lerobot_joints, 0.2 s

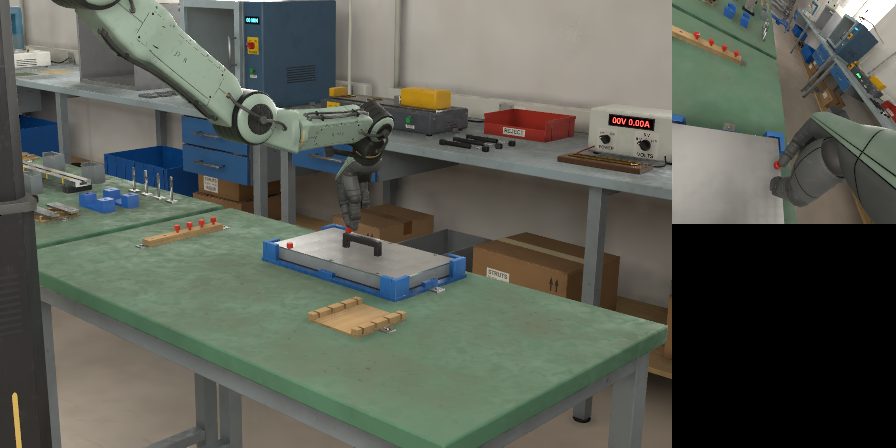R joints -8 44 44 28 -75 -67, 737 194 69, -3 -10 -99, 32 94 -10, 9, tips 20 35 149, 22 73 148, 8 52 90, -13 49 80. Torso joints 751. Base. Camera -479 -1552 624, 54 80 -26, 83 -56 0
{"j1.pos": -8.4, "j2.pos": 44.5, "j3.pos": 44.5, "j4.pos": 28.2, "j5.pos": -75.3, "j6.pos": -66.7, "grip.pos": 7, "thumb_x.pos": 19.8, "thumb_y.pos": 35.0, "thumb_z.pos": 148.6, "index_x.pos": 21.5, "index_y.pos": 73.0, "index_z.pos": 148.2, "middle_x.pos": 8.0, "middle_y.pos": 52.2, "middle_z.pos": 90.0, "ring_x.pos": -13.3, "ring_y.pos": 48.5, "ring_z.pos": 79.7, "t1.pos": 751.1, "forward.pos": 0.0, "left.pos": 0.0, "turn_left.pos": 0.0}

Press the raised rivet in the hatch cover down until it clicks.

{"j1.pos": -8.4, "j2.pos": 45.2, "j3.pos": 40.7, "j4.pos": 27.7, "j5.pos": -73.2, "j6.pos": -67.9, "grip.pos": 10, "thumb_x.pos": 19.3, "thumb_y.pos": 34.3, "thumb_z.pos": 148.7, "index_x.pos": 20.3, "index_y.pos": 79.4, "index_z.pos": 150.2, "middle_x.pos": 8.0, "middle_y.pos": 52.2, "middle_z.pos": 90.1, "ring_x.pos": -13.3, "ring_y.pos": 48.5, "ring_z.pos": 79.9, "t1.pos": 750.2, "forward.pos": -0.1, "left.pos": 0.0, "turn_left.pos": 0.0}
